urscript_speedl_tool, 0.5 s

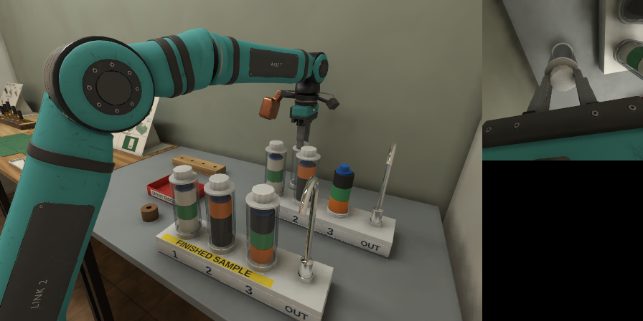R 196 233 734, 0 100 0, -54 0 -84, 36. Camera 396, 0 37 93, 100 1 0

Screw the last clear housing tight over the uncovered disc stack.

speedl(in_tool([0.045, 0.047, -0.212, 0.00, 0.00, -0.15]), a=5)
rq_move(255)
